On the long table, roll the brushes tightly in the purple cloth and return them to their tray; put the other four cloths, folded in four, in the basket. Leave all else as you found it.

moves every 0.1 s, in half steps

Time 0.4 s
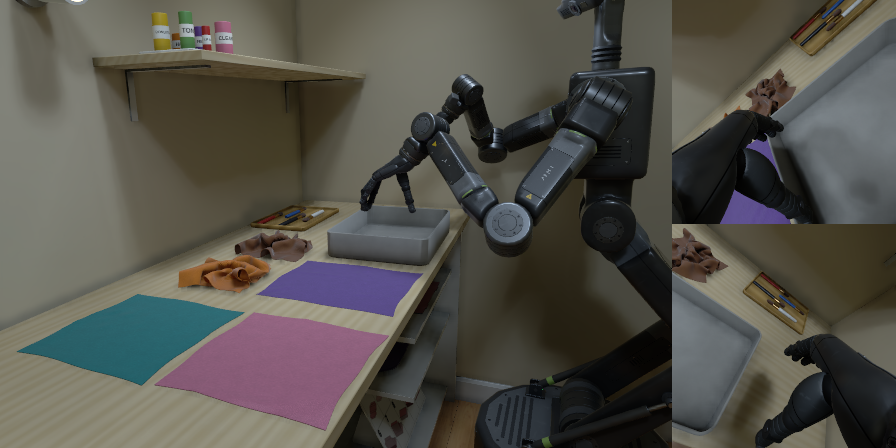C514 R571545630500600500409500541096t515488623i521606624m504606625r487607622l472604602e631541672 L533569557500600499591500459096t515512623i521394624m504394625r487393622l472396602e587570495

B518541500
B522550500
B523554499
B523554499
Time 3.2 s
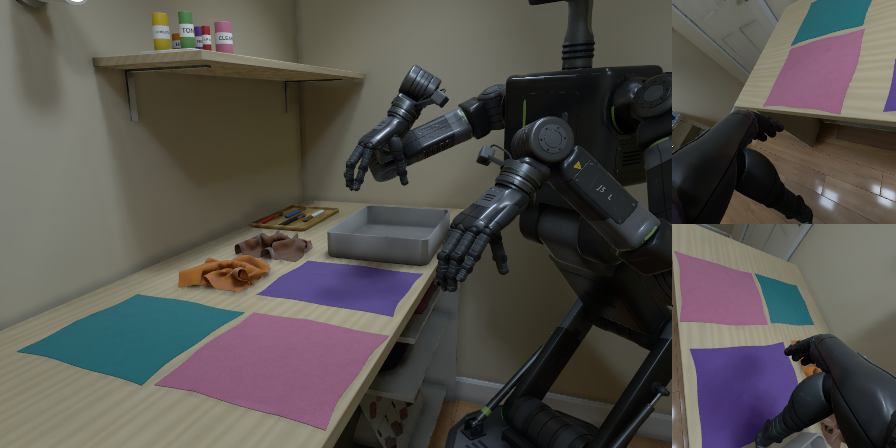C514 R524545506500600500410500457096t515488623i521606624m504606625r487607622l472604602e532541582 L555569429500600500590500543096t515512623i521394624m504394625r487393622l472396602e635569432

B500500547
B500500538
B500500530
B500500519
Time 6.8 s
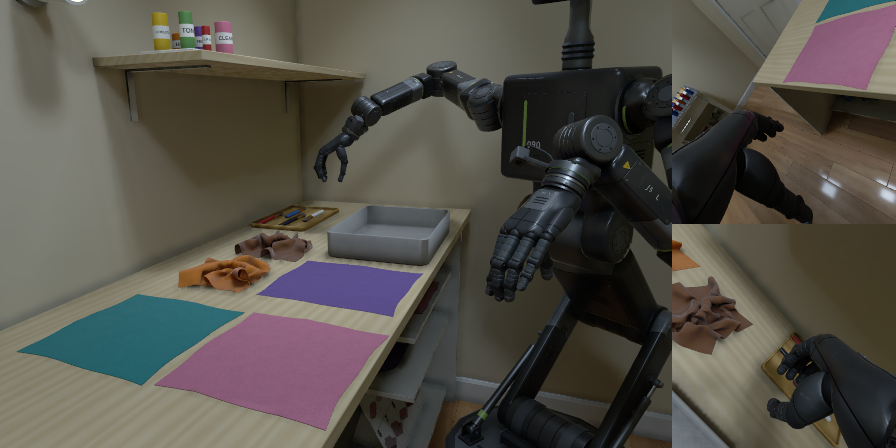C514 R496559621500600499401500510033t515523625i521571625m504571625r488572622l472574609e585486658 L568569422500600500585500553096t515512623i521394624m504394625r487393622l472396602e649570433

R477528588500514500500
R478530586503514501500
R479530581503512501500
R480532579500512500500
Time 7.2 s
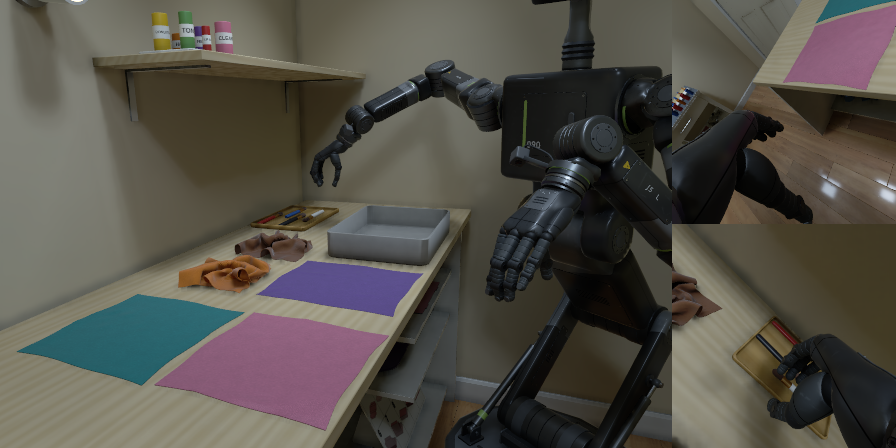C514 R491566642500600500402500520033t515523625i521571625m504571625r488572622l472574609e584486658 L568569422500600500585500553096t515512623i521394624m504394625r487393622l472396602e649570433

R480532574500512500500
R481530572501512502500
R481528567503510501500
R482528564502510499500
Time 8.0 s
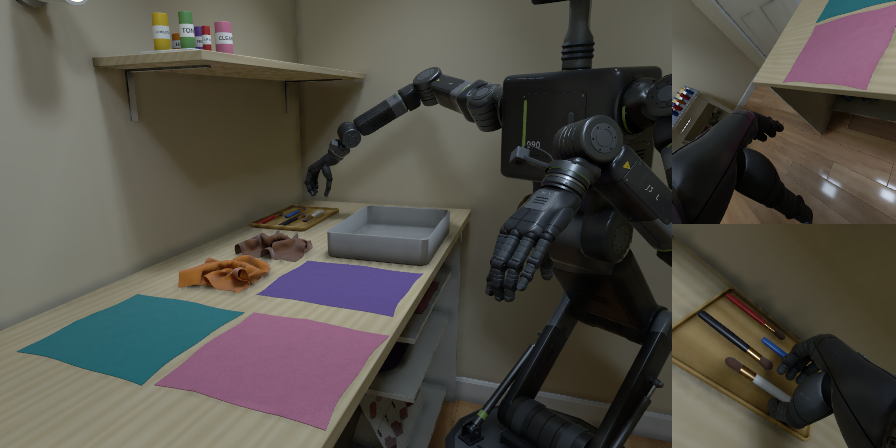C514 R484579669500600499406500534033t515523625i521571625m504571625r488572622l472574609e576492657 L568569421500600500585500553096t515512623i521394624m504394625r487393622l472396602e649570433

R484522555502508499500
R490514533
R497502512501502502500
hold
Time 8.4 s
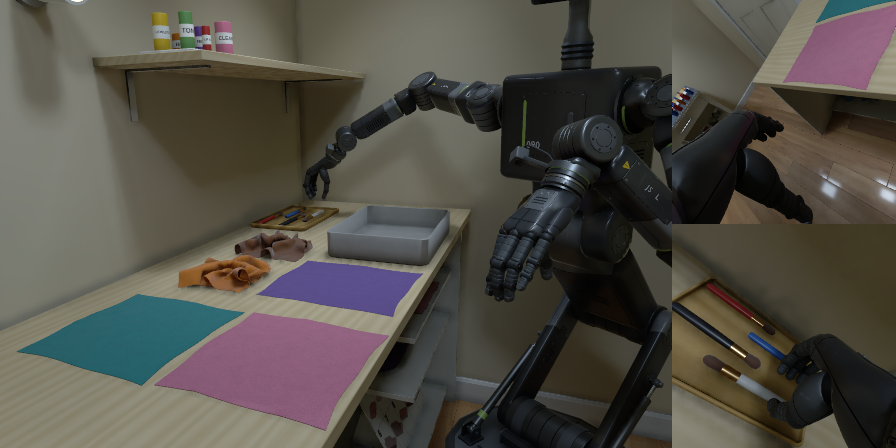C514 R482582676500600500407500537033t515523625i521571625m504571625r488572622l472574609e573496657 L568569422500600500585500553096t515512623i521394624m504394625r487393622l472396602e649570433

R501496497
hold
hold
hold
R499496494
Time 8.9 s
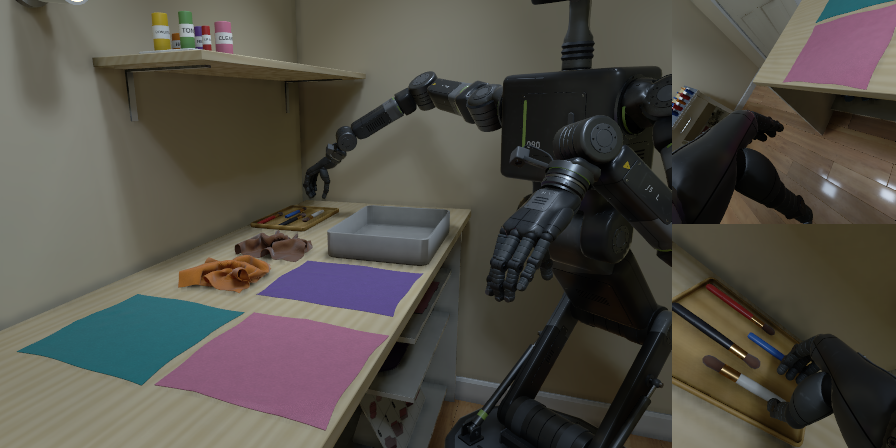C514 R482582676500600500407500537033t515523625i521571625m504571625r488572622l472574609e573495657 L568569421500600500585500553096t515512623i521394624m504394625r487393622l472396602e649570433

hold
hold
hold
R499510498
R498524496
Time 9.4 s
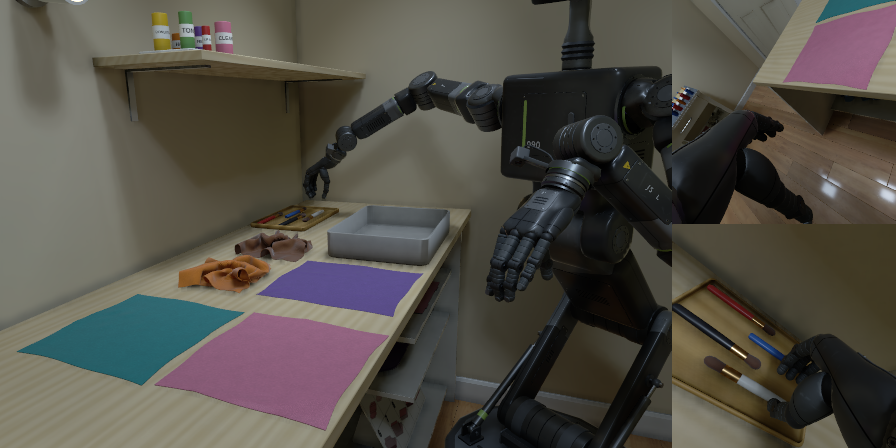C514 R482582675500600500407500537033t515523625i521571625m504571625r488572622l472574609e572496657 L568569421500600500585500553096t515512623i521394624m504394625r487393622l472396602e649570433

R498536496
R497540497
R497542499
R497542497
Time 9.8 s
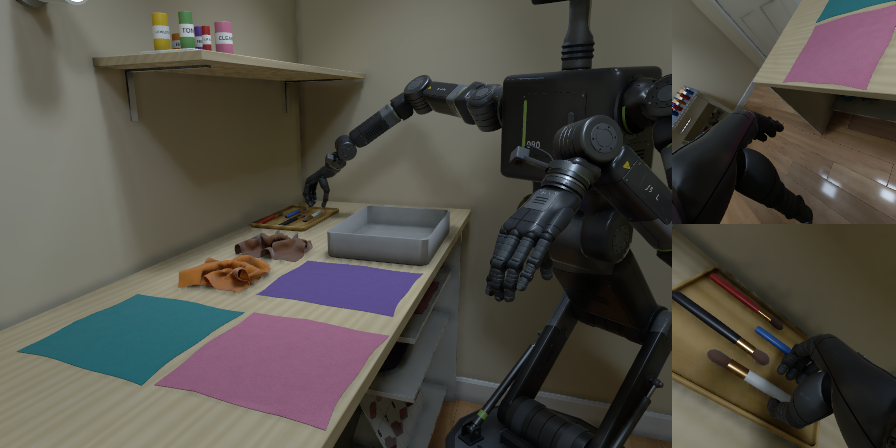C514 R481589675500600500407500537033t515523625i521571625m504571625r488572622l472574609e568499656 L568569421500600500585500553096t515512623i521394624m504394625r487393622l472396602e649570433

R499536498
R498530496
R499516498
hold
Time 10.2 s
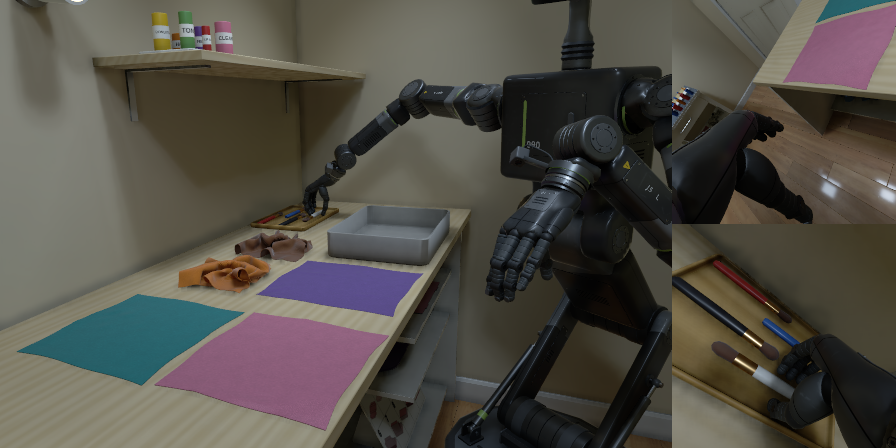C514 R481597675500600500407500537033t515523625i521571625m504571625r488572622l472574609e565502655 L568569421500600500585500553096t515512623i521394624m504394625r487393622l472396602e649570433

hold
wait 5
R501496497t500506500i500496501m500495500r500495500l500495500
hold
Rt500505500i500495500m500495500r500495500l500495500
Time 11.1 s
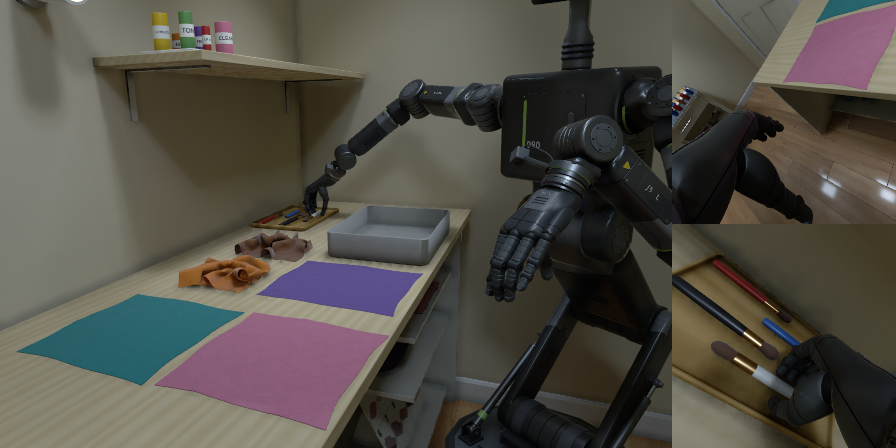C514 R481597675500600500407500537026t515527625i521568626m504568625r488568622l472570609e565502655 L568569421500600500585500553096t515512623i521394624m504394625r487393622l472396602e649570433

R501498497t500505500i500493500m500495500r500495500l500495500
Rt500504500i500493500m500495500r500495500l500495500
Rt500504500i500494500m500495500r500495500l500495500
Rt500505500i500495500m500495500r500495500l500495500
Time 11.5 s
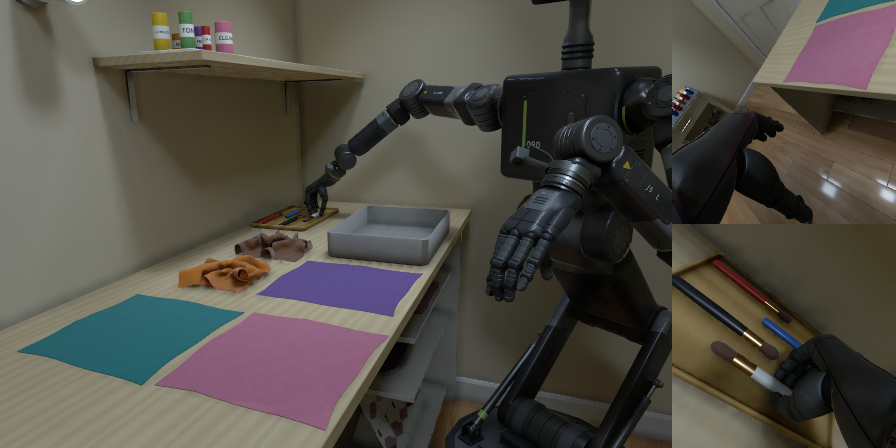C514 R481597675500600500407500537015t515532625i521561626m504562626r488562622l472564609e565502655 L568569421500600500585500553096t515512623i521394624m504394625r487393622l472396602e649570433

Rt500500499i500498499m500495500r500495500l500495500
Rt500502499i500496499m500499499r500493500l500494500
Rt501507498i500494498m500499499l500495500
Rt501512497i500494498
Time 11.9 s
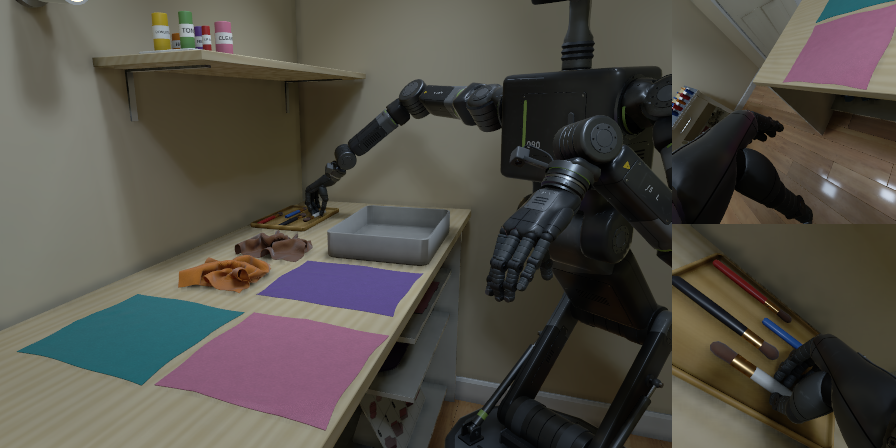C514 R481597675500600500407500537013t515531625i521559626m504559625r487555622l472557609e565502655 L568569421500600500585500553096t515512623i521394624m504394625r487393622l472396602e649570433

Rt501510497m500499499
Ri499496499r500498499
Rt500509498i499495499
Rm500499500
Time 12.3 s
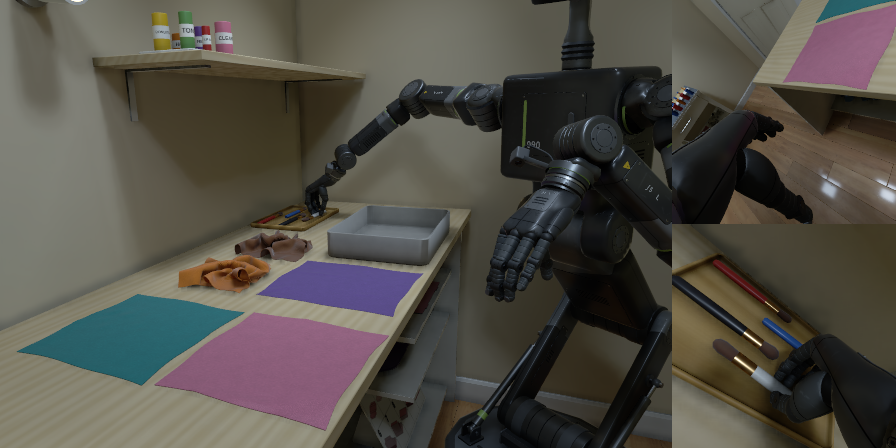C514 R481597675500600500407500537012t515532624i521560626m504559625r487555622l472556609e565502655 L568569421500600500585500553096t515512623i521394624m504394625r487393622l472396602e649570433

hold
hold
R501472497
R501446497
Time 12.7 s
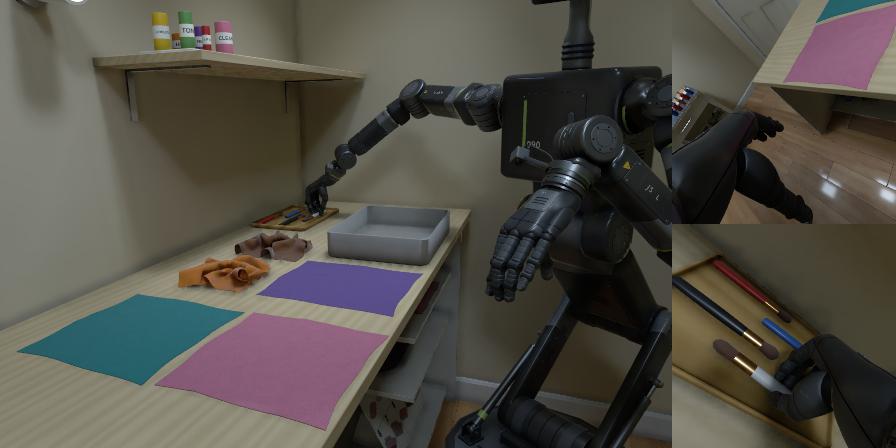C514 R481596675500600500407500537012t515533625i521560626m504559625r487555622l472556609e566501655 L568569421500600500585500553096t515512623i521394624m504394625r487393622l472396602e649570433

R499428498e534482514
R501428493e533482512
R502430484
R505436472
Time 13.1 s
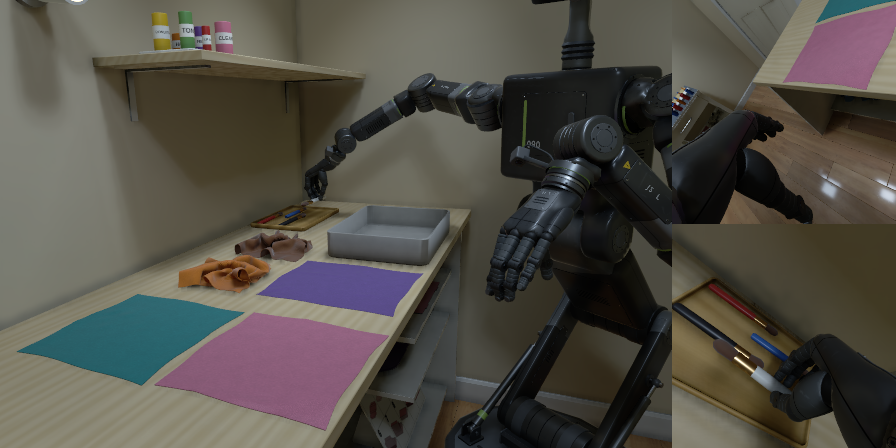C514 R481581674500600500407500537012t515533625i521560626m504559625r487555622l472556609e573496657 L568569421500600500585500553096t515512623i521394624m504394625r487393622l472396602e649569433

R505448452
R507460436
R508476422
R510488417
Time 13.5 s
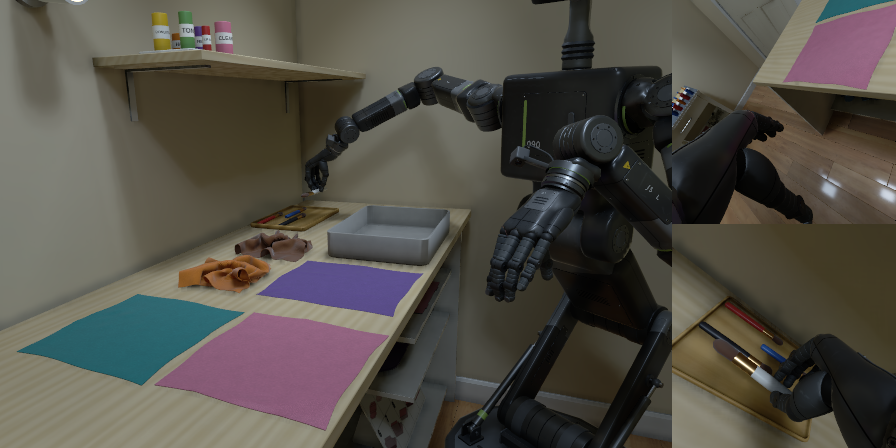C514 R482573663500600500407500537012t515533625i521560626m504559625r487555622l472556609e577491658 L568569421500600500585500553096t515512623i521394624m504394625r487393622l472396602e649569433

R510494413499498498500
R511494410
R511496406
R511496404500498500500t499508498i500494498e492514501
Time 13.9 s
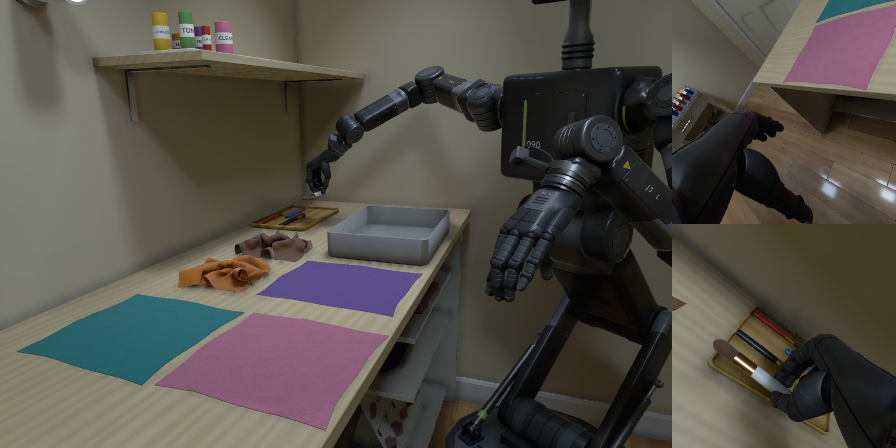C514 R485572645500600500407500536012t515533625i521560626m504559625r487555622l472556609e576491657 L568569421500600500585500553096t515512623i521394624m504394625r487393622l472396602e649569433

R511494399
R512494397498498501500
R513496394
R513496394500498500500
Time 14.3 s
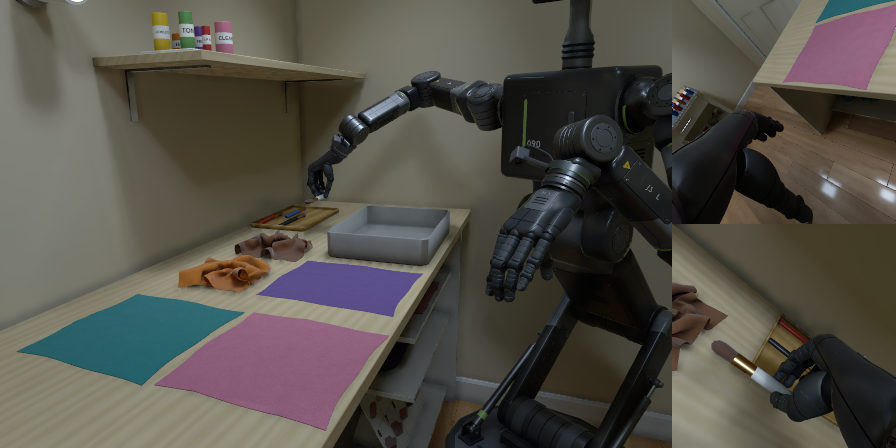C514 R487572627500600500406500535012t515532625i521559626m504559625r487555622l472556609e573495657 L568569421500600500585500553096t515512623i521394624m504394625r487393622l472396602e649569433

R514494391
R514494391499498498500
R513496390499498498500
R513496390
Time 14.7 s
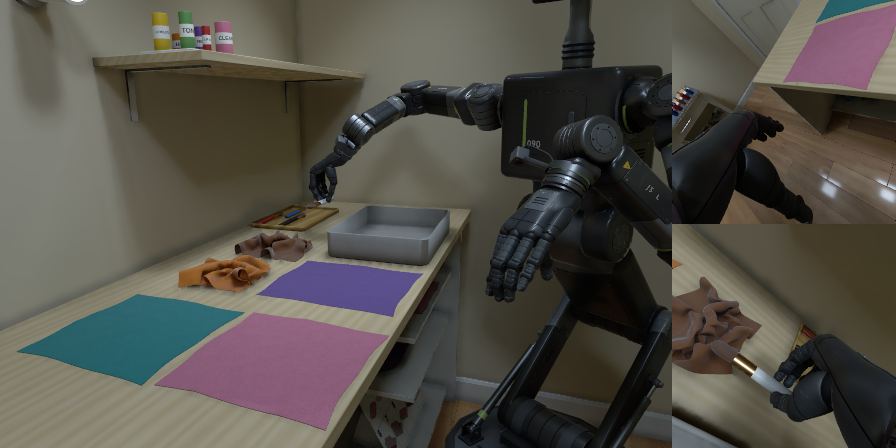C514 R490571603500600500406500534012t515532625i521559626m504559625r487555622l472556609e563502653 L568569421500600500585500553096t515512623i521394624m504394625r487393622l472396602e649569433

R513494390500498500500
R513494390
R513494390500498500500
R514494391
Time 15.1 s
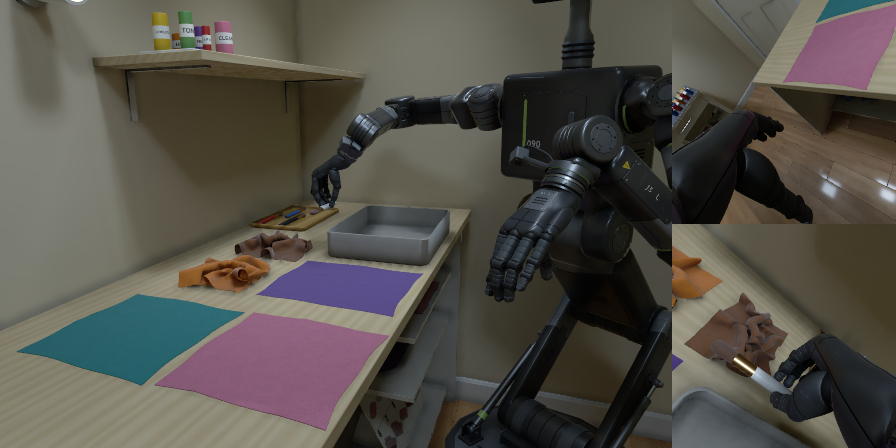C514 R493570581500600500406500533012t515532625i521559626m504559625r487555622l472556609e549513644 L568569421500600500585500553096t515512623i521394624m504394625r487393622l472396602e649569433

R514494396500498500500
R515496398e437544425
R514494400500498500500
R512494403
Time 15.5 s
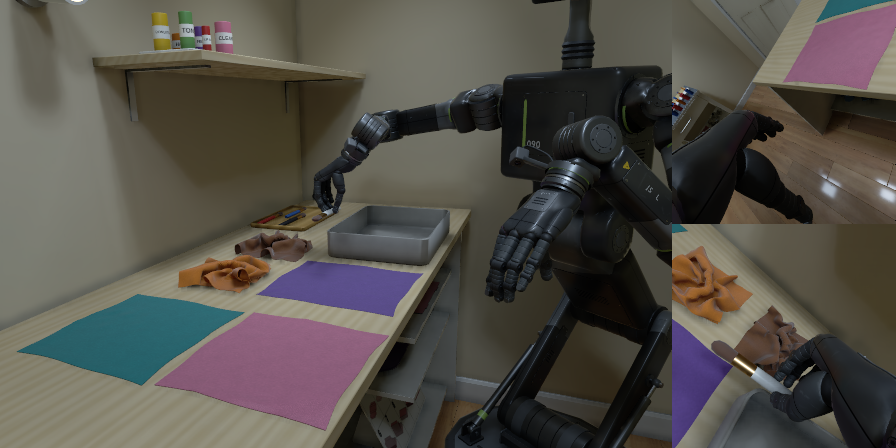C514 R495570563500600500405500532012t515532625i521559626m504559625r487555622l472556609e536522630 L568569421500600500585500553096t515512623i521394624m504394625r487393622l472396602e649569433

R513496405500498500500
R513498409
R514502416500498500500
R513510420e473520422
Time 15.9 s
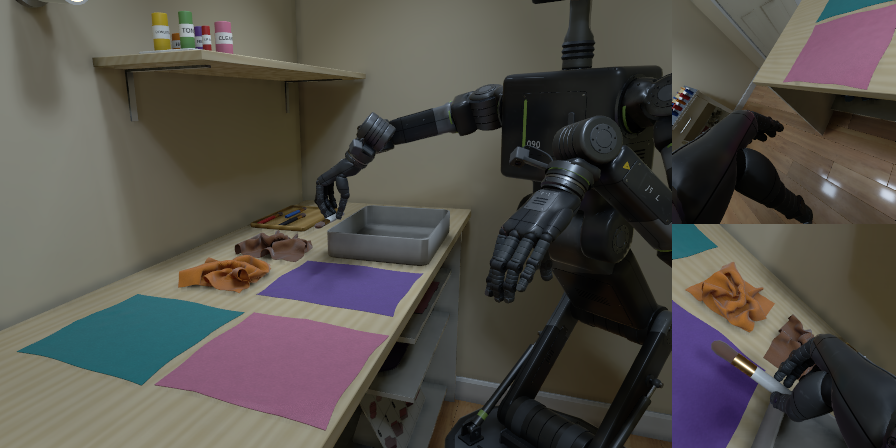C514 R497569542500600500405500531012t515532625i521559626m504559625r487555622l472556609e528529612 L568569421500600500585500553096t515512623i521394624m504394625r487393622l472396602e649569433

R513520425
R514528431
R515536439
R513542444
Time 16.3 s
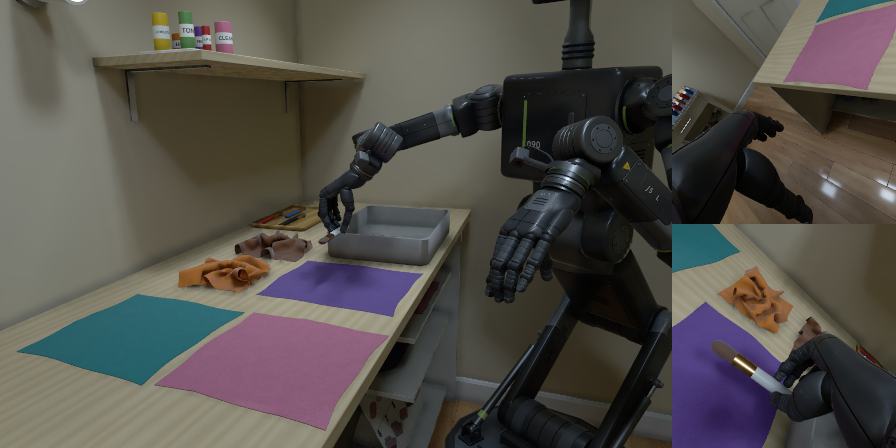C514 R500574528500600500405500531012t515532625i521559626m504559625r487555622l472556609e525534598 L568569421500600500585500553096t515512623i521394624m504394625r487393622l472396602e649569433

R512544451
R513546455
R513546455
R513542460e505518461
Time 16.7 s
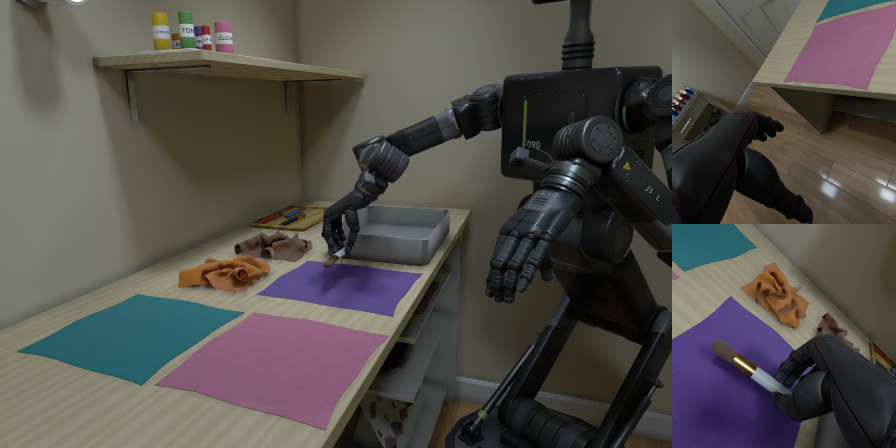C514 R502585517500600500405500531012t515532625i521559626m504559625r487555622l472556609e525540588 L568569421500600500585500553096t515512623i521394624m504394625r487393622l472396602e649569433

R509526474
hold
hold
hold
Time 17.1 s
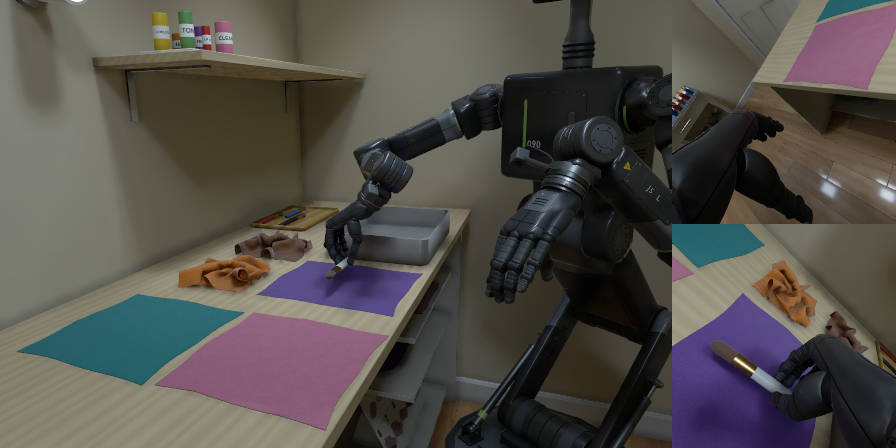C514 R503588513500600500405500531012t515532625i521559626m504559625r487555622l472556609e526541585 L568569421500600500585500553096t515512623i521394624m504394625r487393622l472396602e649569433

R501498502
hold
R502498504
R502498506
hold
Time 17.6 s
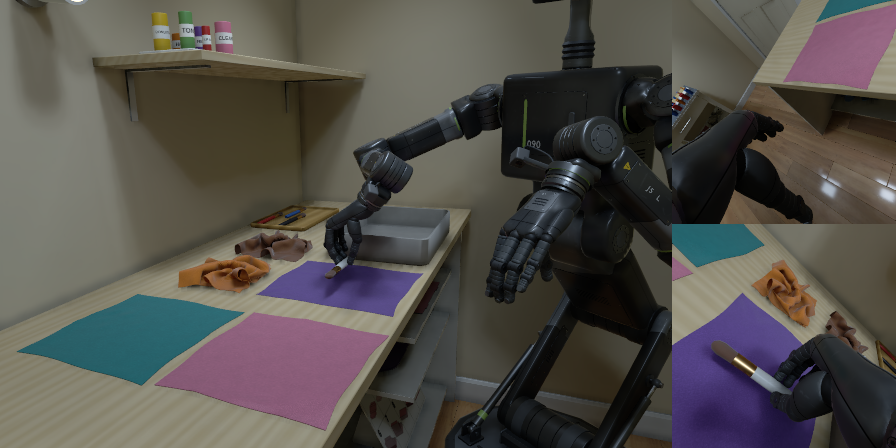C514 R503589514500600500405500531012t515532625i521559626m504559625r487555622l472556609e526541585 L568569421500600500585500553096t515512623i521394624m504394625r487393622l472396602e649569433

hold
hold
R502508499
R502518499
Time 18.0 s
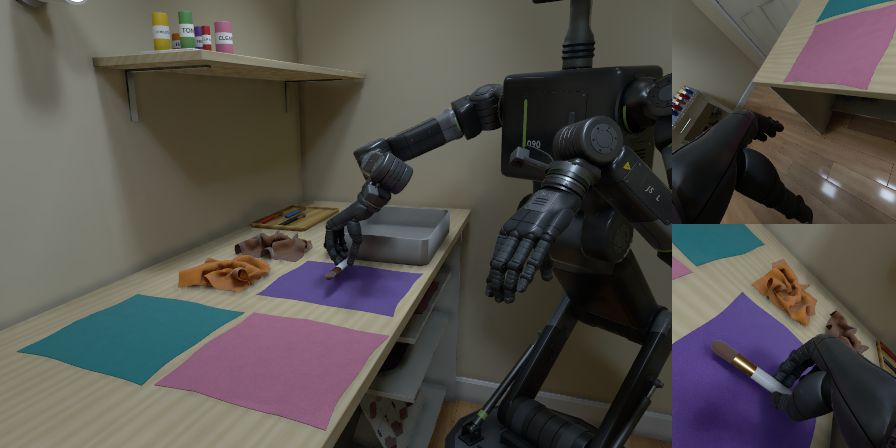C514 R503589514500600500405500531012t515532625i521559626m504559625r487555622l472556609e526541585 L568569421500600500585500553096t515512623i521394624m504394625r487393622l472396602e649569433

R503528501r501497499
R501528502
R501528502
R501524502
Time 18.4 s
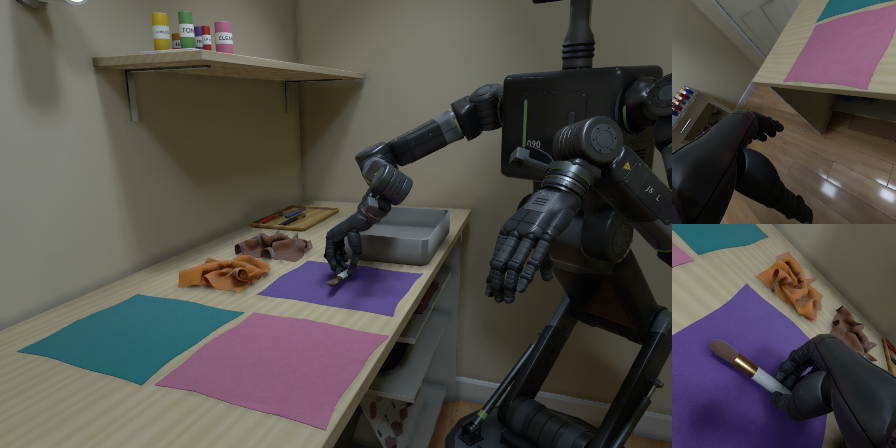C514 R503596514500600500405500531011t514533625i521559626m504559625r488553621l472556609e527544585 L568569421500600500585500553096t515512623i521394624m504394625r487393622l472396602e649569433

Rt501509497i500494498m500498499l500499500
R503504501
Rt501505499i500495499m500499500
R503502501500502500500t501504499
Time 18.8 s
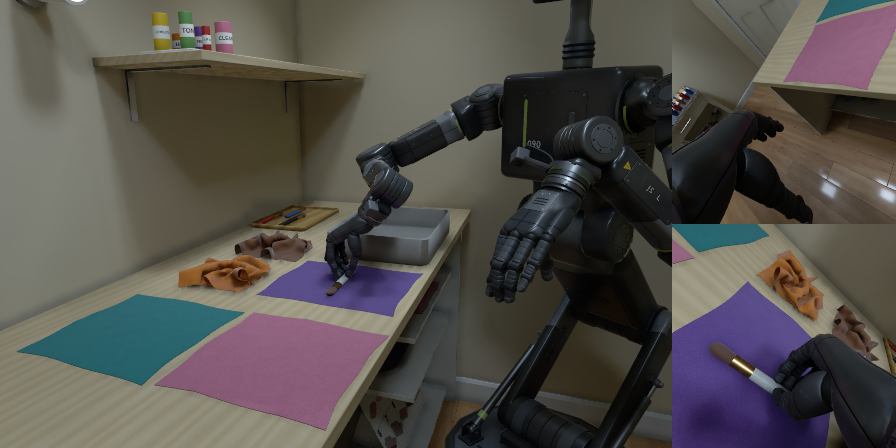C514 R503597514500600500405500531005t514537623i521557625m504557624r488553621l472555609e528545585 L568569421500600500585500553096t515512623i521394624m504394625r487393622l472396602e649569433

hold
Rm500499500l501499500
Rt500502500i500498499l500499500
Rt500500501i500501500m500501500r500499500l500501500
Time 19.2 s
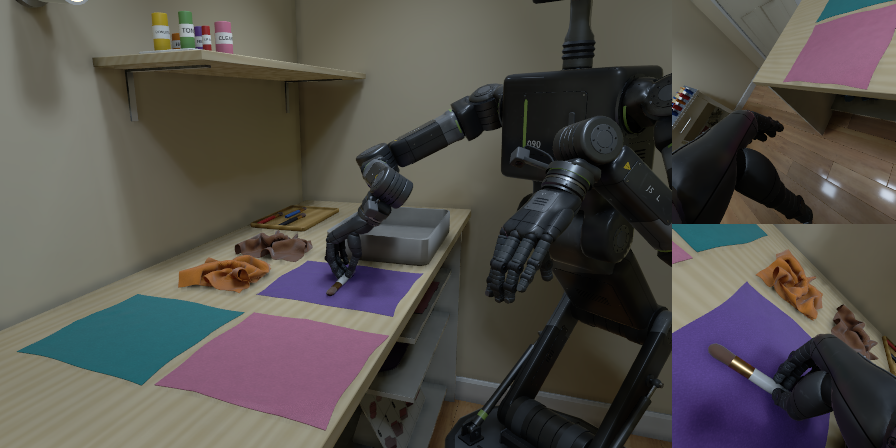C514 R503597514500600500405500532005t514537624i521557626m504557625r488553621l472554609e528545585 L568569421500600500585500553096t515512623i521394624m504394625r487393622l472396602e649569433

Rt500499500r500501500
Rt500498500i500502500m500503500r500502500l500503500
Rt500497499i500502500m500503500r500503500l500503500
Rt500496500i500503500m500503500r500504500l500504500
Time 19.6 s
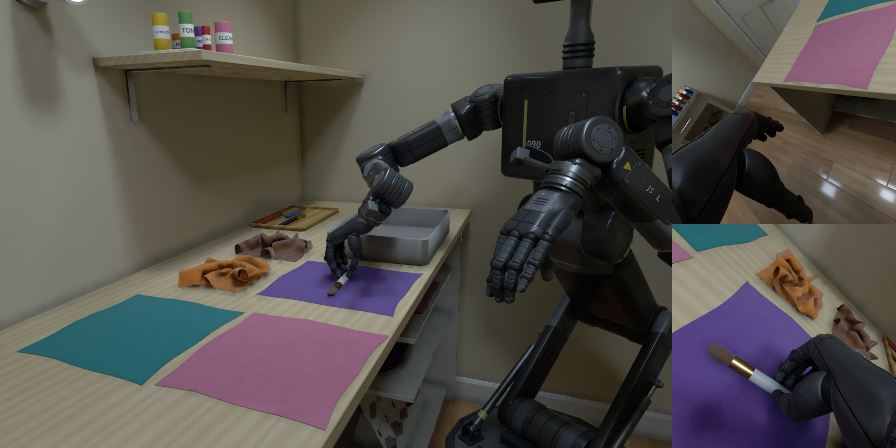C514 R503597514500600500405500532010t514535623i521559626m504560625r488555621l472557609e528545585 L568569421500600500585500553096t515512623i521394624m504394625r487393622l472396602e649569433

Rt501492500i500509500m500506500r500511500l500507500
Rt501491501r500509500l500508500
R500498500i500504500m500504501r500508500l500508500
Rt500499501
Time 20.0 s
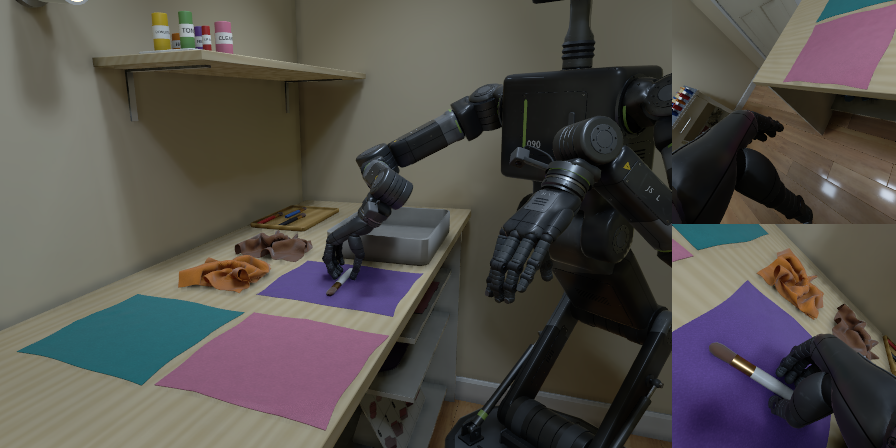C514 R503597514500600500405500532025t515526624i521566626m504566625r488565621l472567609e528545585 L568569421500600500585500553096t515512623i521394624m504394625r487393622l472396602e649569433

hold
Rt500502500
hold
hold
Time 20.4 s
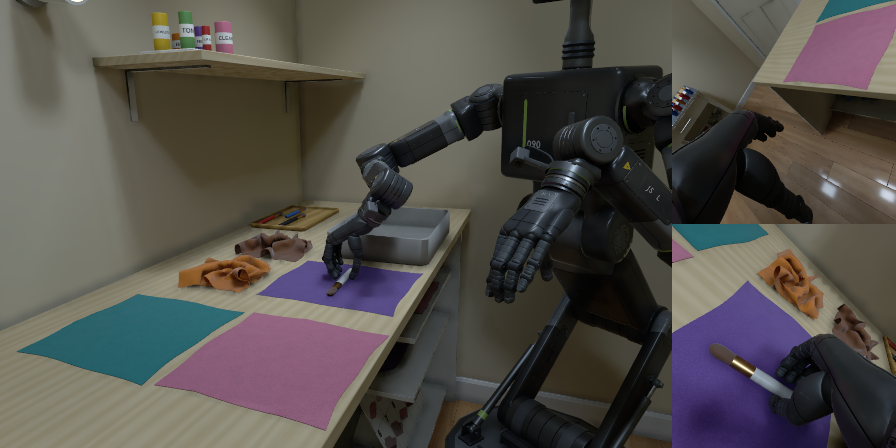C514 R503597514500600500405500532023t515528624i521566626m504566626r488567621l472568609e528545585 L568569421500600500585500553096t515512623i521394624m504394625r487393622l472396602e649569433

hold
hold
hold
R501482502
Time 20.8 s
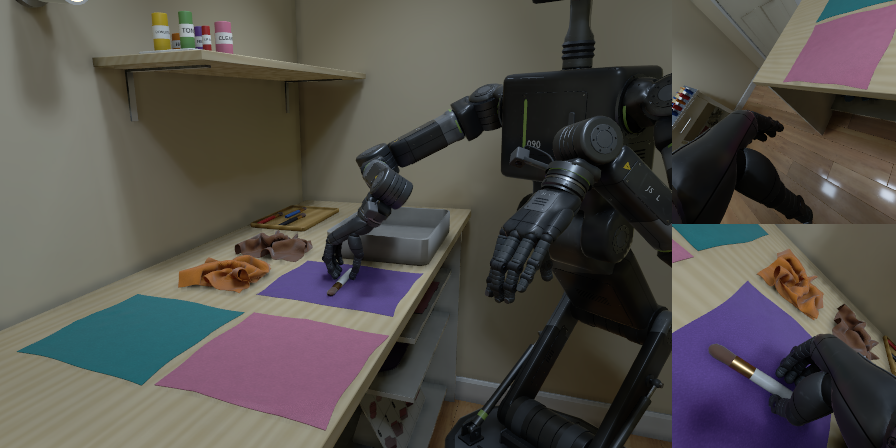C514 R503597514500600500405500532023t515528624i521566626m504566626r488567621l472568609e528545585 L568569421500600500585500553096t515512623i521394624m504394625r487393622l472396602e649569433

R501464502
R501454502
R501458502e489480500
R501472502
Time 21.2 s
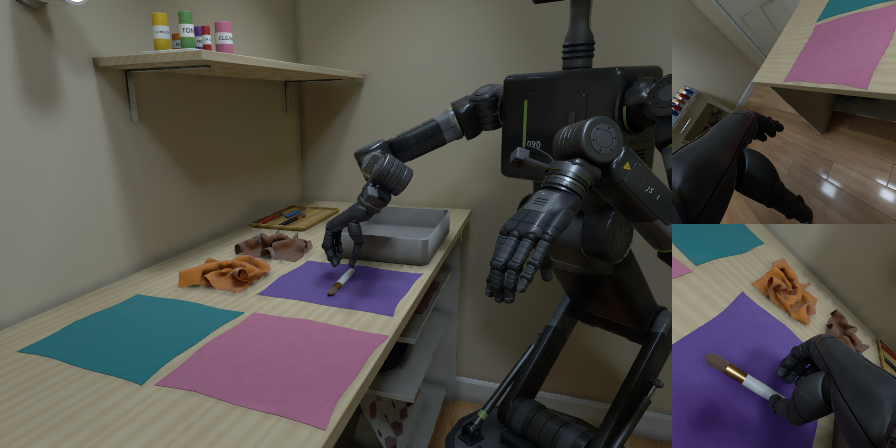C514 R503589514500600500405500532023t515528624i521566626m504566626r488567621l472568609e526542585 L568569421500600500585500553096t515512623i521394624m504394625r487393622l472396602e649569433

hold
hold
hold
R499474513t500495500i500504500m500504500r500504500l501505500
R495452524
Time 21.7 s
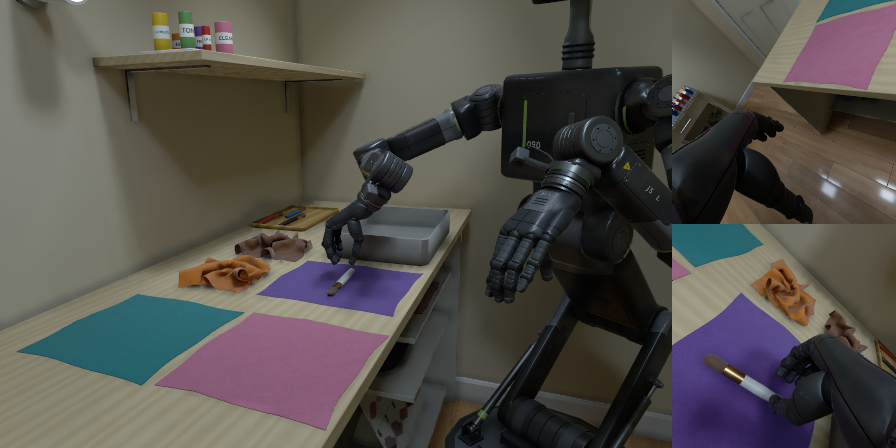C514 R503587514500600500405500532025t515527624i521567626m504567626r488567621l472569609e526541586 L568569421500600500585500553096t515512623i521394624m504394625r487393622l472396602e649570433

R492436532
R491438534t500499500l500501500
R490442542
R486448552e497468549
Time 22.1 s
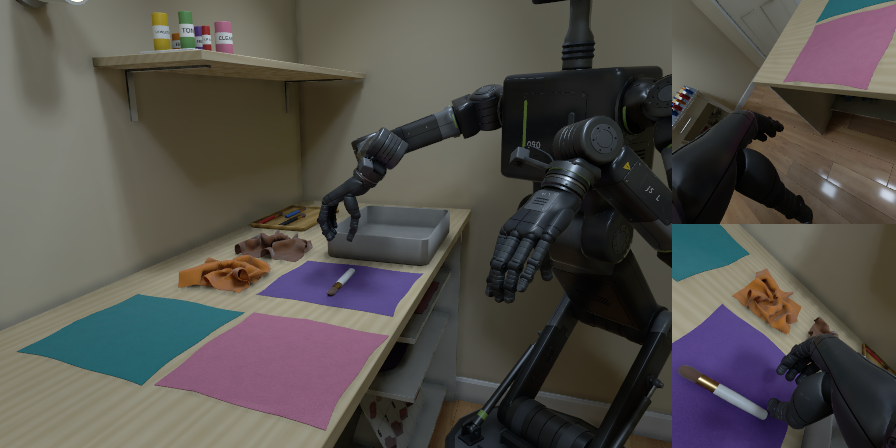C514 R501575521500600500405500532032t515523624i521570626m504570626r488570621l473573609e524536592 L568569421500600500585500553096t515512623i521394624m504394625r487393622l472396602e649570433

R484460564e502468560
R481470572
R480484579
R476492585
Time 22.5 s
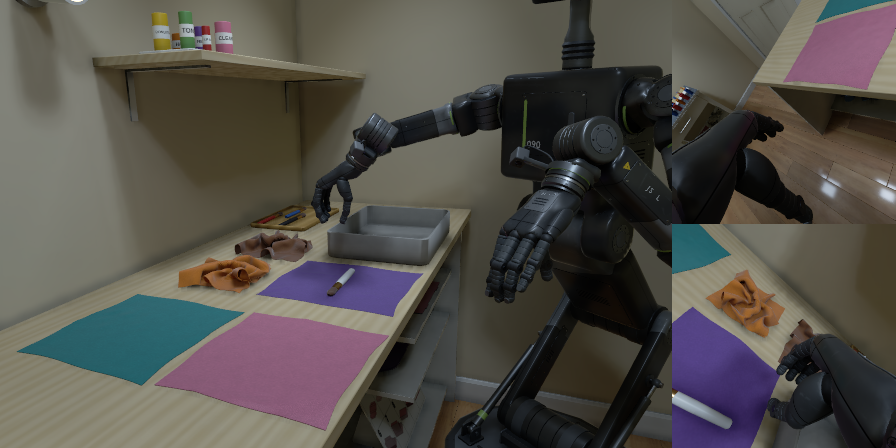C514 R497569535500600500405500532031t515523624i521570626m504570626r488570621l473573609e526530606 L568569421500600500585500553096t515512623i521394624m504394625r487393622l472396602e649569433

R475498589500502500500
R476500591
R474500596500502500500
R473500599
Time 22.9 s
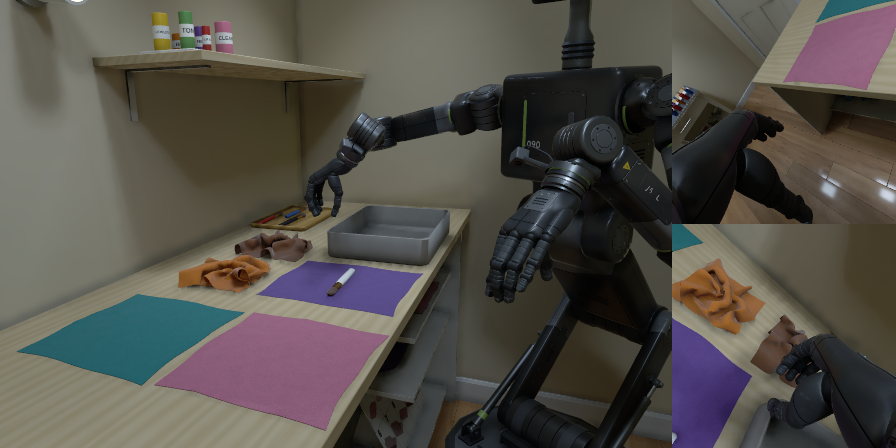C514 R492569551500600500405500532031t515523624i521570626m504570626r488570621l473573609e533526623 L568569421500600500585500553096t515512623i521394624m504394625r487393622l472396602e649569433

R471500600500502500500
R470500602
R471500604
R471498604
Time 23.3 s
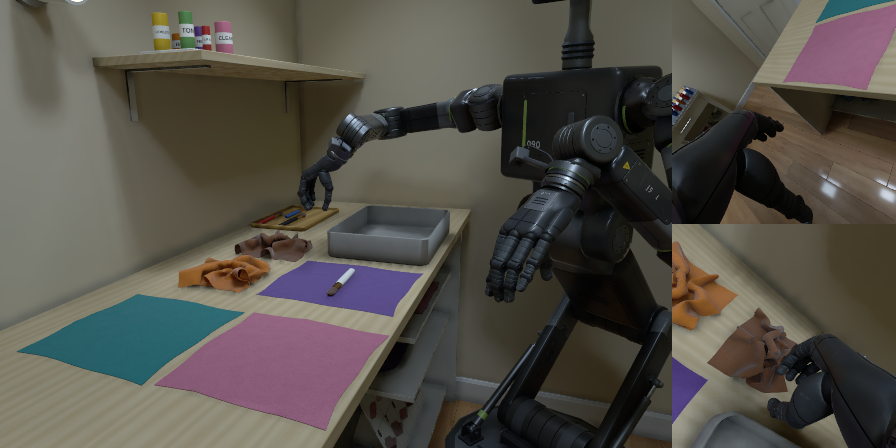C514 R485570574500600500406500533031t515523624i521570626m504570626r488570621l473573609e543518638 L568569421500600500585500553096t515512623i521394624m504394625r487393622l472396602e649569433

R470500607500502500500
R471500604
R469500605501502502500
R472500601501502502500
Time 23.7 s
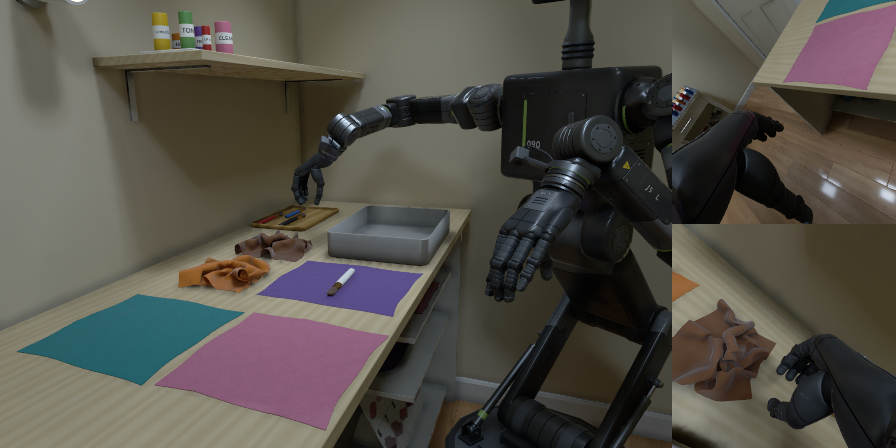C514 R479570594501600500406501534031t515523624i521570626m504570626r488570621l473573609e553510648 L568569421500600500585500553096t515512623i521394624m504394625r487393622l472396602e649569433

R471498600
R471498600500502500500
R471498595
R474500592e523490514
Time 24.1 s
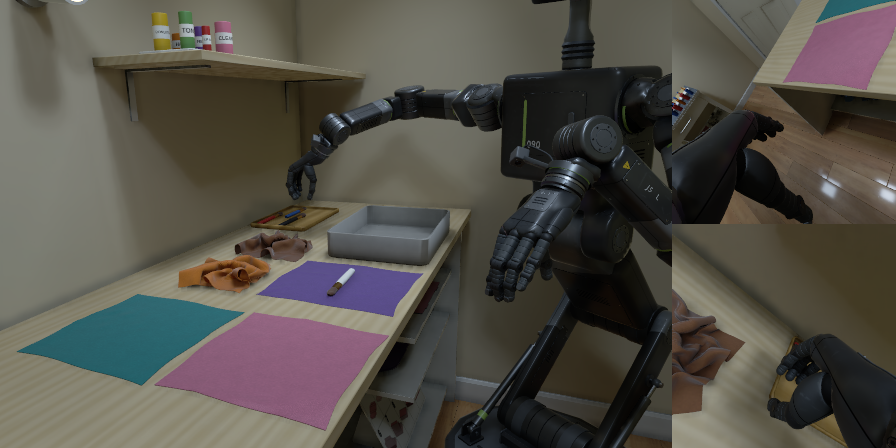C514 R472571617500600500406501535031t515523624i521570626m504570626r488570621l473573609e560503652 L568569421500600500585500553096t515512623i521394624m504394625r487393622l472396602e649569433

R476502586501502502500
R476502585
R476510580
R477516573
